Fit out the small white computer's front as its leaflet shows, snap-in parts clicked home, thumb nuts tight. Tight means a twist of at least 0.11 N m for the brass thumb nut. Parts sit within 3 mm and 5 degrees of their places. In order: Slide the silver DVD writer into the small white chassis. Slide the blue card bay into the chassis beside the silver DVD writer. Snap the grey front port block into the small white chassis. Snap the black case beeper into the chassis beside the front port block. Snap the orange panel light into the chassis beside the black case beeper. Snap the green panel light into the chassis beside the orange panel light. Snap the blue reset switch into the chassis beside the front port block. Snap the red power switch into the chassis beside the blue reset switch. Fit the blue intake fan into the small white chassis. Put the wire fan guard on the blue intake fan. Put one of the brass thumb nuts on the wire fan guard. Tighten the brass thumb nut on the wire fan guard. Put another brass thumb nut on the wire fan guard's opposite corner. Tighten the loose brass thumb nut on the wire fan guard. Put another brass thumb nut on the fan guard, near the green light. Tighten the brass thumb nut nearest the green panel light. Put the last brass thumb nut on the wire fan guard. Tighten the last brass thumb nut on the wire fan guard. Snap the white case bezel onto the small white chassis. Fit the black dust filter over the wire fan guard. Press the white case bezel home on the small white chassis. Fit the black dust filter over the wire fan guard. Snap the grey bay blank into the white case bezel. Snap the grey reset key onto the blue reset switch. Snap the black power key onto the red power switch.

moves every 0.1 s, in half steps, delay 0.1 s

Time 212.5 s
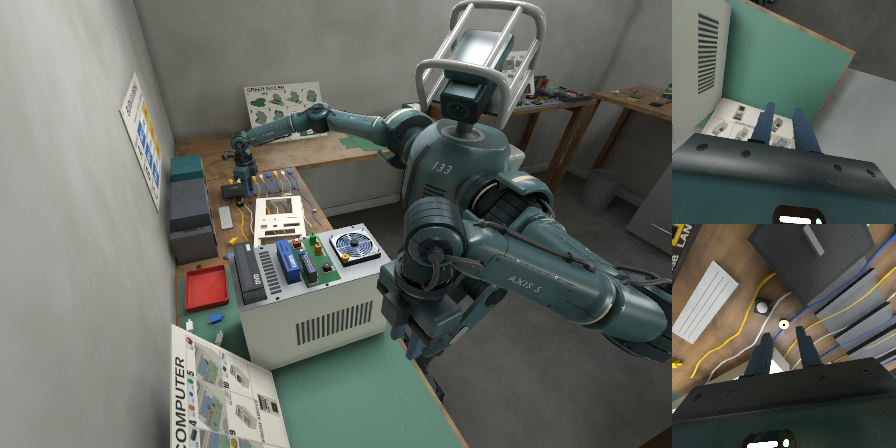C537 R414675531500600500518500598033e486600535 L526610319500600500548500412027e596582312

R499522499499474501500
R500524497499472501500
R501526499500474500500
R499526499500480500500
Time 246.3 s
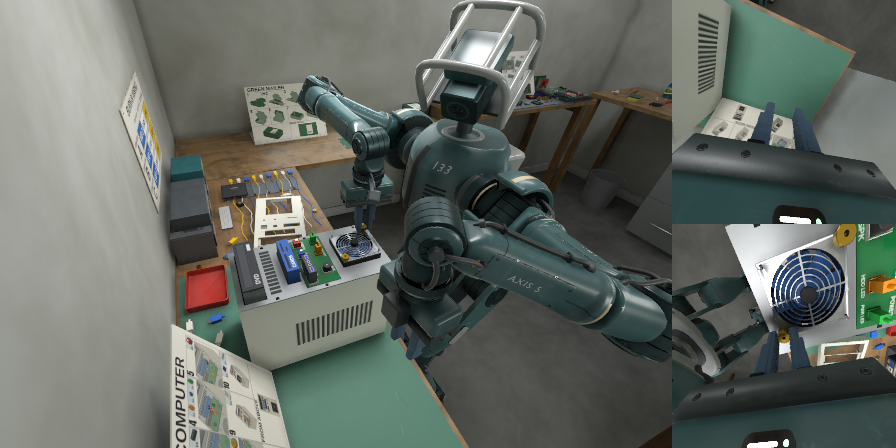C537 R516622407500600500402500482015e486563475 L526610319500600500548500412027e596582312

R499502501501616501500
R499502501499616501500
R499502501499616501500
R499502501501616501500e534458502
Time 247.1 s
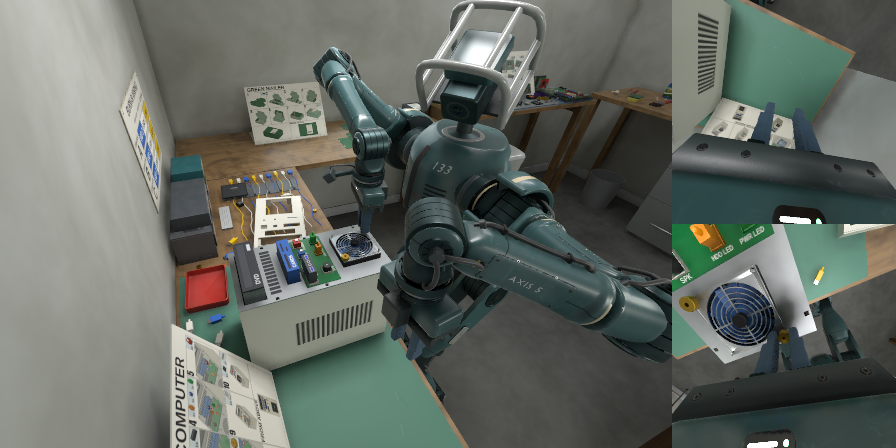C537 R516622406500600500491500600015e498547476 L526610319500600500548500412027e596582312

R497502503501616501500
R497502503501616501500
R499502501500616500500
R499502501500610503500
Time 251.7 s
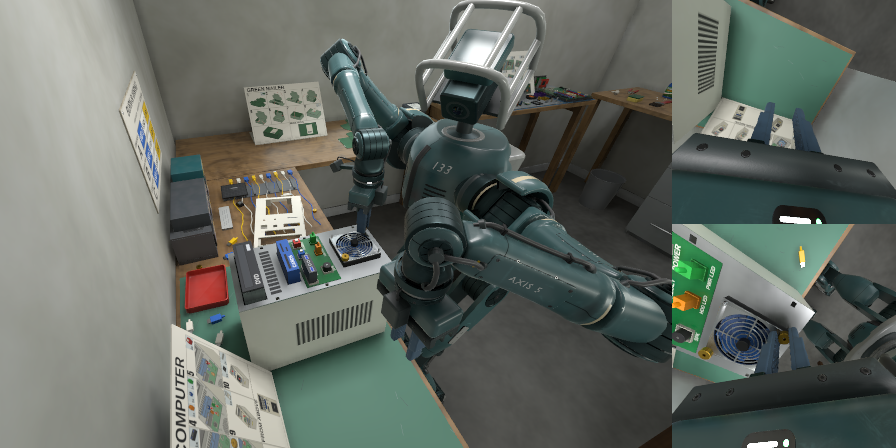C537 R516622407500600499542501591015e502543476 L526610319500600500548500412027e596582312

hold
R501500501500502500510
hold
R500500500
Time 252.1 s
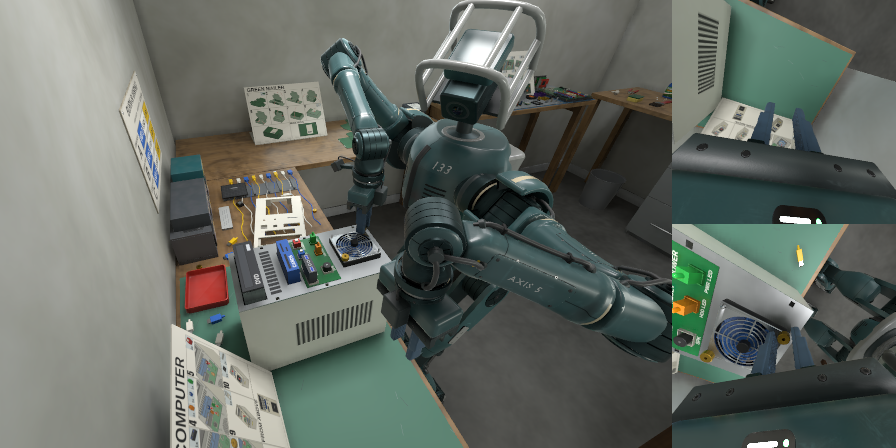C537 R516622407500600499544501590024e502543476 L526610319500600500548500412027e596582312

hold
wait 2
R499476504500498500508
R495454514500494500500
R486460542500476500500
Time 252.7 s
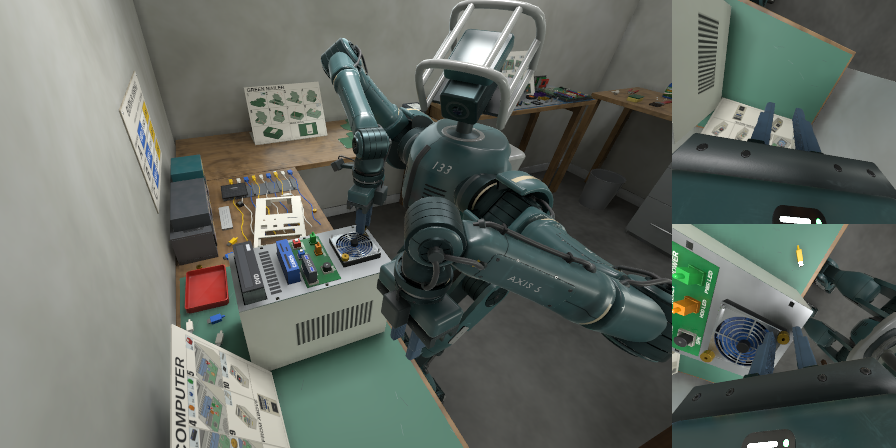C537 R516621407500600500544500590025e502543477 L526610319500600500548500412027e596582312

R477486569501454499500
R472512580501440499500
R472530580500438500500
R472544583501434501500e467538579
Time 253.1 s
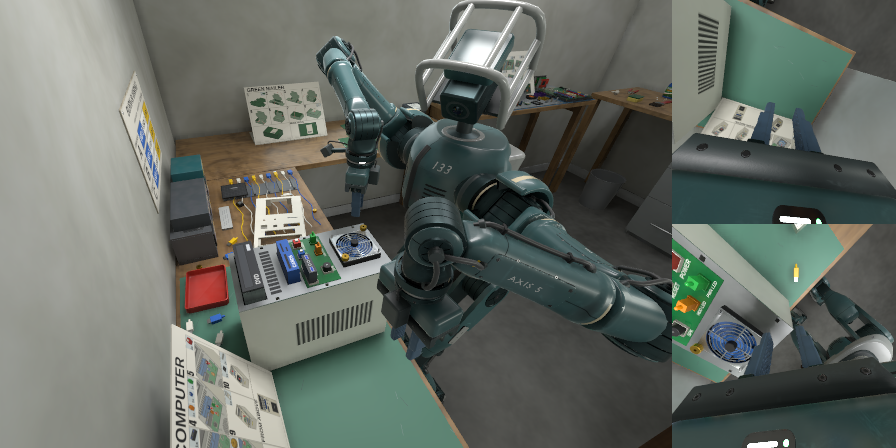C537 R512617419500600499517501598033e497545490 L526610319500600500548500412027e596582312

R470552590501430501500e470544584
R469556592500428500500
R469558592500430500500
R468558593503430500500
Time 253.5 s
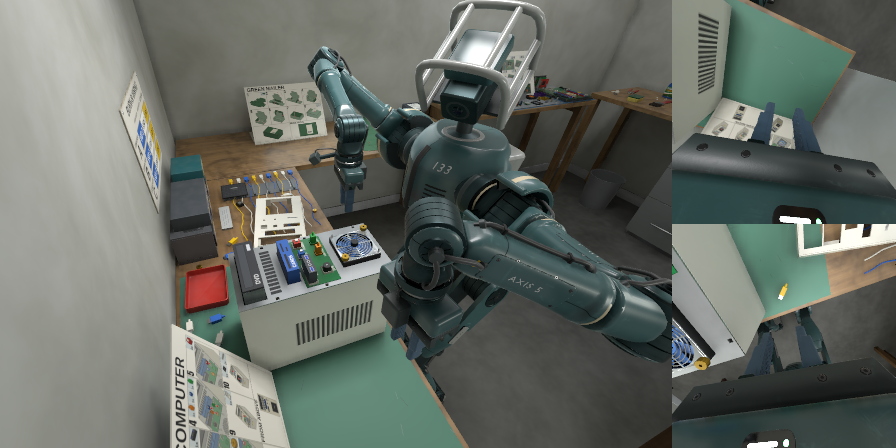C537 R506627437499600499469501595033e491554508 L526610319500600500548500412027e596582312

R468556593503428500500
R468556593500428500500
R471556593500428500500e526568601
R471556593501428501500e539566599
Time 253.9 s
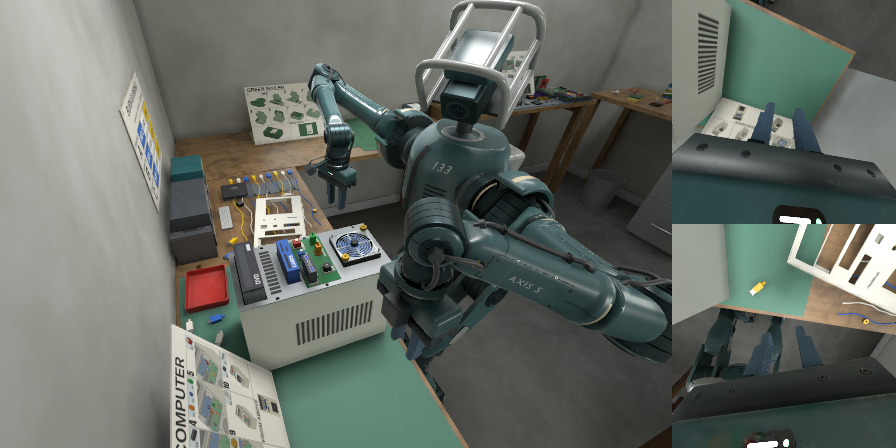C537 R499639456500600499427500568033e490569529 L526610319500600500548500412027e596582312

R469556592501428501500e550568596
R468556593501428501500
R468556593501428501500
R469556592500428500500
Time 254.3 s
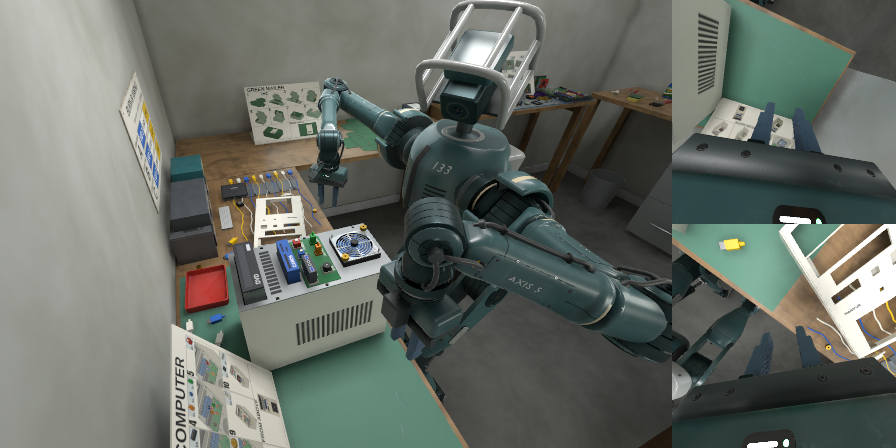C537 R493651476500600499403500523033e500584550 L526610319500600500548500412027e596582312

R468556593501428499500
R466558592501428501500
R466558592501426501500
R469556592501428501500
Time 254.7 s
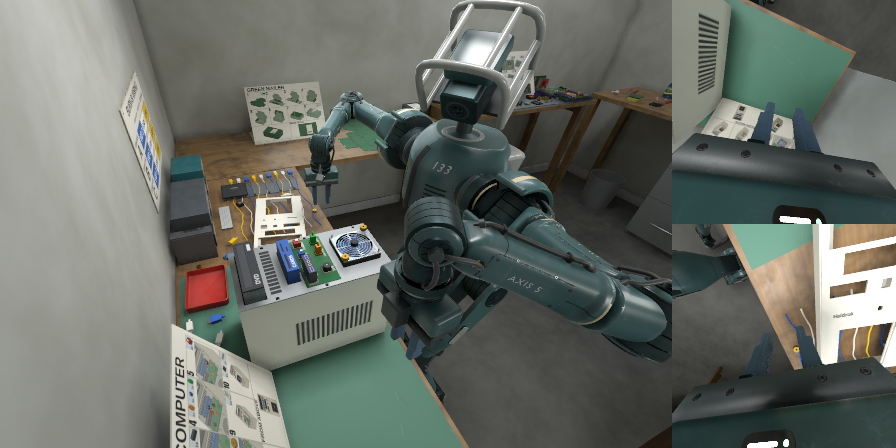C537 R487663495500600499404500472033e517599563 L526610319500600500548500412027e596582312

R469552589501432501500
R474542572501444501500e539508514
R482530552501458501500e524502506
R490516526500478500500
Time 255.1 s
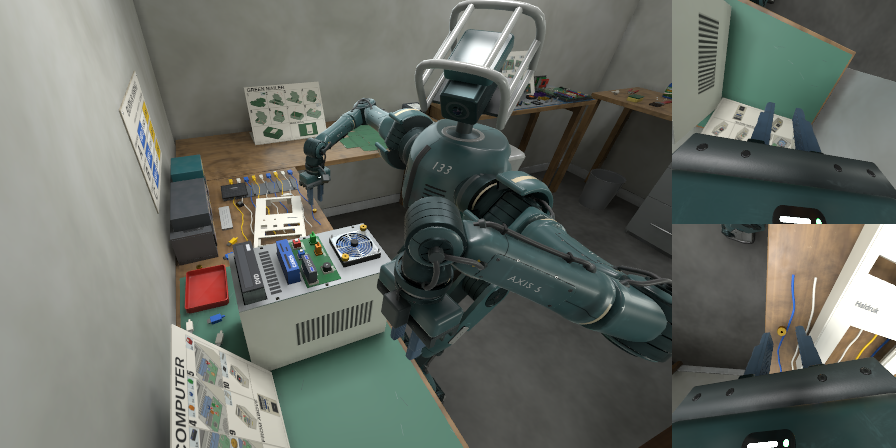C537 R481674513500600499427499432033e529605568 L526610319500600500548500412027e596582312

R495504509500492500500
hold
hold
hold
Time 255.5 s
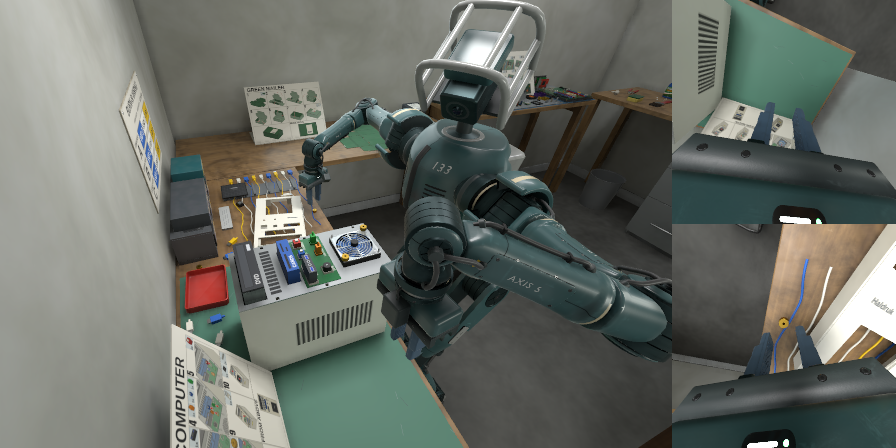C537 R480676516500600500434500425033e531605569 L526610319500600500548500412027e596582312

hold
R500508500500492500500
R501516499500482500500
R501524499500474500500
